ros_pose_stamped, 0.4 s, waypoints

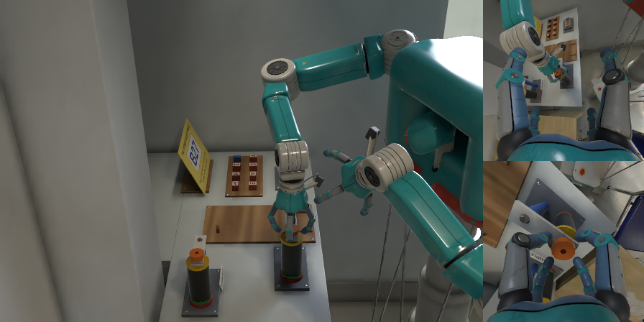R 415 -107 156, -1 -2 -100, 47 88 -2, 50, tips 0 -31 123, 31 0 123, 0 32 123, -32 0 123. L 359 53 376, -5 -78 -63, -95 -16 27, 126, tips 0 73 123, 73 0 123, 0 -73 123, -73 0 123. Base. Camera 903 1018 1091, -26 -82 -51, -94 33 -4
right_pose: {position: {x: 0.4151, y: -0.1072, z: 0.1558}, orientation: {x: -0.244, y: -0.970, z: 0.011, w: 0.002}}
right_gripper: {position: 0.0497}
right_thumb: {thumb_x: 0.0000, thumb_y: -0.0314, thumb_z: 0.1230}
right_index: {index_x: 0.0313, index_y: 0.0000, index_z: 0.1228}
right_middle: {middle_x: 0.0000, middle_y: 0.0316, middle_z: 0.1228}
right_ring: {ring_x: -0.0317, ring_y: 0.0000, ring_z: 0.1233}
left_pose: {position: {x: 0.3593, y: 0.0527, z: 0.3761}, orientation: {x: 0.724, y: -0.538, z: 0.233, w: 0.362}}
left_gripper: {position: 0.1261}
left_thumb: {thumb_x: 0.0000, thumb_y: 0.0727, thumb_z: 0.1231}
left_index: {index_x: 0.0728, index_y: 0.0000, index_z: 0.1231}
left_middle: {middle_x: 0.0000, middle_y: -0.0728, middle_z: 0.1231}
left_ring: {ring_x: -0.0728, ring_y: 0.0000, ring_z: 0.1231}
base: {forward: 0.0000, left: 0.0000, turn_left: 0.000}

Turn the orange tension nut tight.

right_pose: {position: {x: 0.4152, y: -0.1065, z: 0.1563}, orientation: {x: 0.199, y: -0.980, z: 0.007, w: 0.007}}
right_gripper: {position: 0.0501}
right_thumb: {thumb_x: 0.0000, thumb_y: -0.0311, thumb_z: 0.1231}
right_index: {index_x: 0.0317, index_y: 0.0000, index_z: 0.1227}
right_middle: {middle_x: 0.0000, middle_y: 0.0313, middle_z: 0.1228}
right_ring: {ring_x: -0.0315, ring_y: 0.0000, ring_z: 0.1234}
left_pose: {position: {x: 0.3585, y: 0.0520, z: 0.3755}, orientation: {x: 0.724, y: -0.539, z: 0.233, w: 0.362}}
base: {forward: -0.0004, left: 0.0000, turn_left: 0.000}
